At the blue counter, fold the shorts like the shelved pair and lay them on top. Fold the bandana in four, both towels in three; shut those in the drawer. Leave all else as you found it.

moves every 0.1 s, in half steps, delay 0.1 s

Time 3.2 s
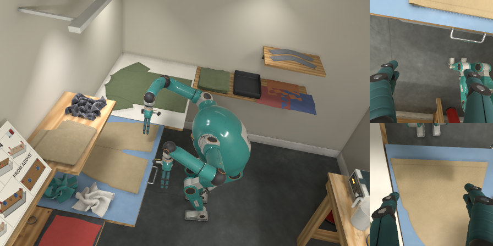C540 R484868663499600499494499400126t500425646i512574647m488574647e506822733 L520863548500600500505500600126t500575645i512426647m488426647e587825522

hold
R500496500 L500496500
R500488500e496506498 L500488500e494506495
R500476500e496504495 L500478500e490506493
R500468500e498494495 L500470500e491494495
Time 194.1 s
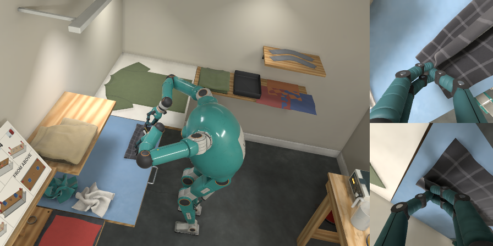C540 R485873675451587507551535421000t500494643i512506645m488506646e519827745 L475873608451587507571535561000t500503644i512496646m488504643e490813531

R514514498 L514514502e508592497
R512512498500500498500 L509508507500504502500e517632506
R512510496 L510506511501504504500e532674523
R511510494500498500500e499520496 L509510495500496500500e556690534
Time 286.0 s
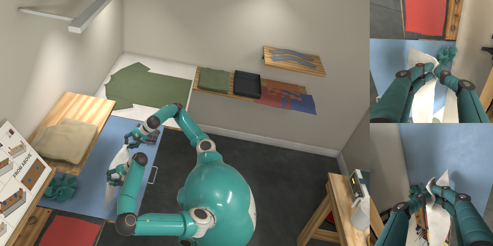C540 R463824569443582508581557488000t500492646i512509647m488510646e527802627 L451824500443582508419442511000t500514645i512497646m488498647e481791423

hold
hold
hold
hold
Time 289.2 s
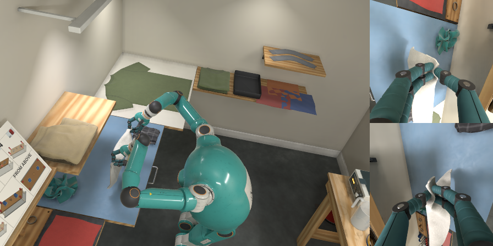C540 R463824604443582508581557488000t500492646i512509647m488510646e527802661 L452824534443582508419442511000t500514645i512497646m488498647e481791457

B505463500
B505465500
B505467500
B505469500
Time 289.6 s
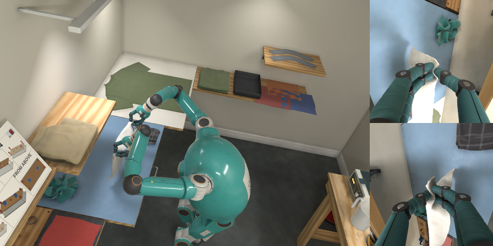C540 R463824620443582508581557488000t500492646i512509647m488510646e527802677 L452824551443582508419442511000t500514645i512497646m488498647e481791473

B504471500
B503474500
B503478500
B503481500
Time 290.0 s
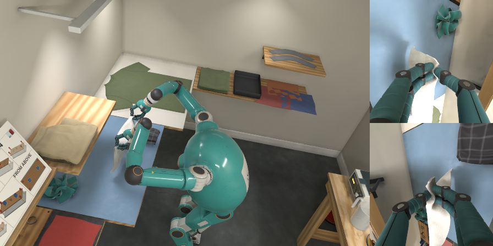C540 R463824633443582508581557488000t500492646i512509647m488510646e527802690 L451824564443582508419442511000t500514645i512497646m488498647e481791486

B502485500
B501490500
B501494500
hold
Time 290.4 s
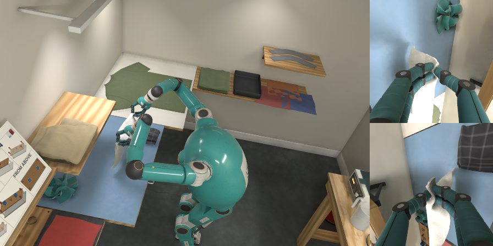C540 R463824640443582508581557488000t500492646i512509647m488510646e527802697 L451824571443582508419442511000t500514645i512497646m488498647e481791493

hold
hold
hold
hold
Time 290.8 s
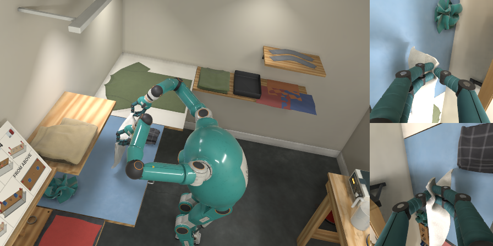C540 R463824640443582508581557488000t500492646i512509647m488510646e527802698 L451824571443582508419442511000t500514645i512497646m488498647e481791494

hold
hold
hold
R491504495500500502500 L493502497
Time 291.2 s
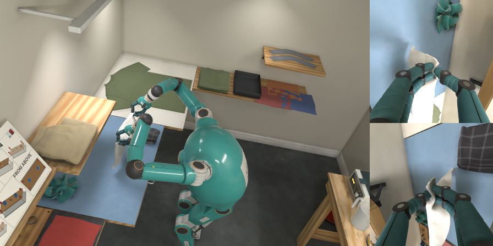C540 R463824640443582508581557488000t500492646i512509647m488510646e527802698 L451824571443582508419442511000t500514645i512497646m488498647e481791494

R482508490 L485506492500500502500
R472514486501500504500 L476510485501500504500
R463518483501500506500 L469512480501500506500
R461520482501500506500 L467514481501500506500
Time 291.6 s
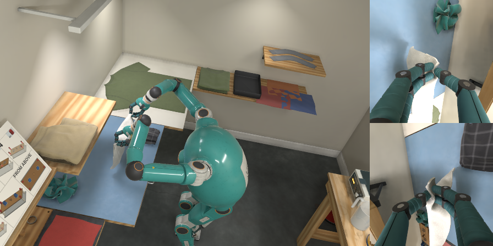C540 R458826638441581508580559488000t500492646i512509647m488510646e523805695 L448826569441581508420441511000t500514645i512497646m488498647e481793490

R461520482501500506500 L467514481501500506500
R461520482501500506500 L467514481501500506500
R463522481501500506500 L469516482501500506500
R469528484 L475524483
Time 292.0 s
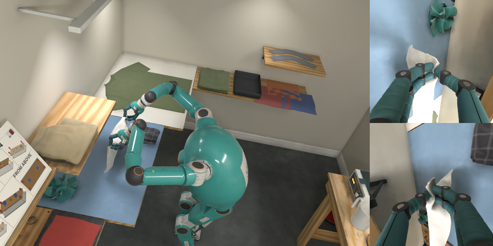C540 R450830634439579509578562489000t500492646i512508647m488510646e519807692 L441829565438578508422438511000t500514645i512497646m488498647e482795487

R478536489 L486530486
R491542493 L499536492
R504544497500498498500 L508540497502500498500
R512544498499498496500 L516542498501500494500
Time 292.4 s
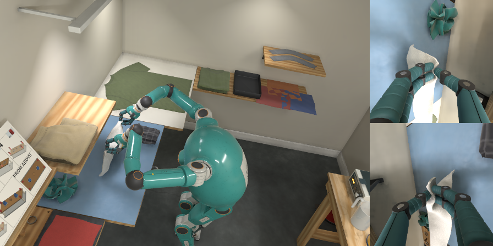C540 R445837632438578509577563489000t500492646i512508647m488510646e516812690 L438835562437577508423437511000t500514645i512497646m488498647e482799484

R516542498499500494500 L520542497499500494500
R520540497499500492500 L524542496499500492500
R524538496499500490500 L526540496499500490500e500510498
R526536498499500490500 L526538496499500490500e500506500
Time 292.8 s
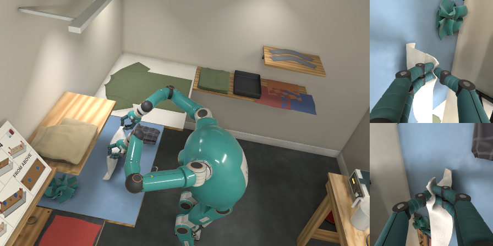C540 R448847631441580508580559489000t500492646i512508647m488510646e517816691 L442844561441580508420440511000t500514645i512497646m488498647e482803483

R528536496499500490500 L528536496499500490500
R528536496499500490500 L528538496499500490500
R528534496499500490500 L527536494499500490500
R528532496499500490500 L530536496499500490500
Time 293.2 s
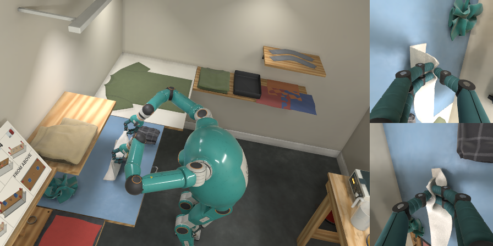C540 R455855630447585507584553488000t500492646i512509647m488510646e518819692 L448853561447584507416447511000t500514645i512497646m488498647e482805482

R530532496499500490500 L532534495499500490500
R532530495498500488500 L532534495498500488500
R534528495498500488500 L534534495498500488500
R534528495499500490500 L534532495498500488500
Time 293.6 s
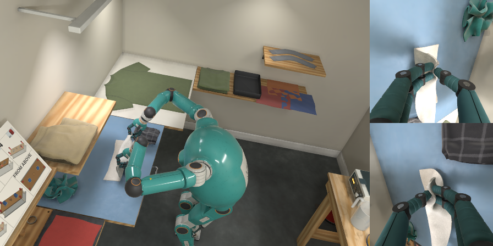C540 R462863629455589506588545488000t500492646i512509647m488510646e519822693 L456861559455589506412454512000t500514645i512497646m488498647e482810481

R534530497499500490500 L534532495498502488500
R534528497498500488500 L534532495498500488500
R534528495498500488500 L534530495498500488500
R536526495498500488500 L536530495498500488500
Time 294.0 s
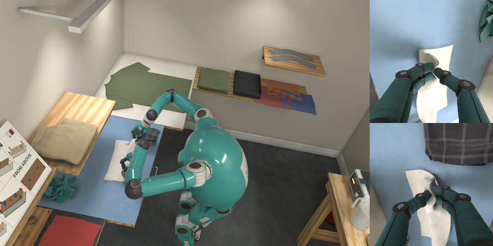C540 R469869628461592505591539487000t500492646i512509647m488510647e520824693 L463868558462592506409461512000t500514645i512497646m488498647e482812481

R538526494498500488500 L536530495499500490500e500508500
R538524494499500490500 L538528494499500490500
R538522494499500490500 L538524494499500490500
R538522494498500488500 L540526494498500488500
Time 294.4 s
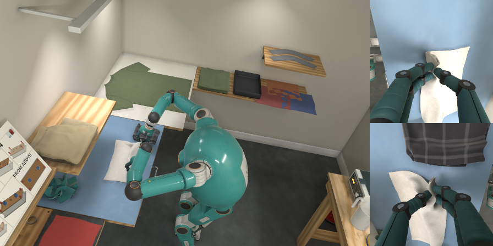C540 R477874627469595504594531487000t500492646i512509647m488510647e521826694 L471874557469595505406469513000t500514645i512497646m488498648e482815481

R538522494498500488500 L538524494498500488500
R532516495499500492500 L530520496499500490500
R524512496499500494500 L522514497
L512506498
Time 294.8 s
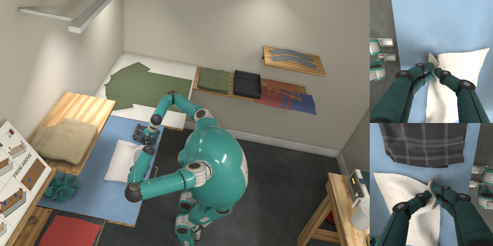C540 R485879626476597503596524486000t500493646i512509647m488510647e522828695 L479879556477597504404476513000t500513645i512497646m488498648e482818481

R502502500 L504502499500500498500
R500500500
hold
hold
